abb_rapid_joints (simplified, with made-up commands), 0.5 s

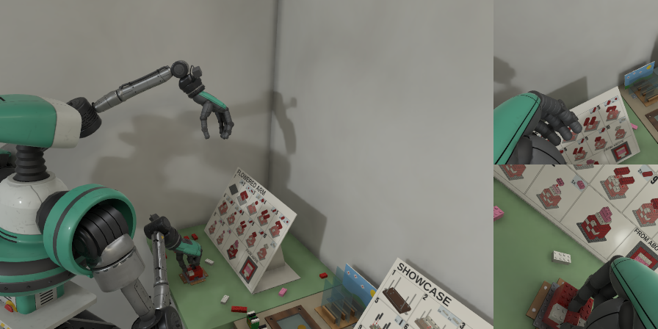R joints 12 24 -35 122 -11 -98 66, 424 -146 39, 2 1 -100, 87 -50 1, 5, tips 15 32 125, 16 57 124, 7 45 63, -10 43 56, -22 42 51. L joints 125 -11 -81 35 111 -79 26, 508 -197 500, -27 -22 -94, -82 57 10, 45, tips 15 -17 124, 21 -77 125, 4 -77 125, -13 -77 122, -28 -80 109. Torso joints 267. Base. Camera -427 -862 878, 79 47 -38, 52 -85 3
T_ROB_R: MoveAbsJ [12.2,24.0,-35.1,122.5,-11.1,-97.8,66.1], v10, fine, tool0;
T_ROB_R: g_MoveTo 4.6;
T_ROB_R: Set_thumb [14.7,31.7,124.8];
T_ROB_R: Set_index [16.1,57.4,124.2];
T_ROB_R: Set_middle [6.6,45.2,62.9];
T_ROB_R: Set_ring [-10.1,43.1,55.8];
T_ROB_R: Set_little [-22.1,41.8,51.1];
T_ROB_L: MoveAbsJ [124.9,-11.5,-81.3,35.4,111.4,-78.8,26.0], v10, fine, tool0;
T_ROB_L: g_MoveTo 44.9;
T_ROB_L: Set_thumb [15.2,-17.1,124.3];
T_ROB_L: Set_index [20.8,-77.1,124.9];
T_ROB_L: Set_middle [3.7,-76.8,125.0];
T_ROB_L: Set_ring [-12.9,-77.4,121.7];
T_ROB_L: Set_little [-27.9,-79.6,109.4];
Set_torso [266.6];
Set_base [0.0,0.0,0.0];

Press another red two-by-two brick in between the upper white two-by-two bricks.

T_ROB_R: MoveAbsJ [11.7,24.2,-35.2,122.9,-11.4,-97.8,66.3], v10, fine, tool0;
T_ROB_R: g_MoveTo 5.8;
T_ROB_R: Set_thumb [15.0,30.3,124.5];
T_ROB_R: Set_index [16.0,58.3,123.7];
T_ROB_R: Set_middle [6.5,44.8,63.3];
T_ROB_R: Set_ring [-10.2,43.4,55.5];
T_ROB_R: Set_little [-21.5,41.4,51.2];
T_ROB_L: g_MoveTo 45.1;
T_ROB_L: Set_thumb [15.1,-17.2,124.3];
T_ROB_L: Set_index [20.8,-77.6,124.8];
T_ROB_L: Set_middle [3.7,-76.7,124.9];
T_ROB_L: Set_little [-28.0,-79.3,109.3];
Set_base [0.3,-0.1,0.0];
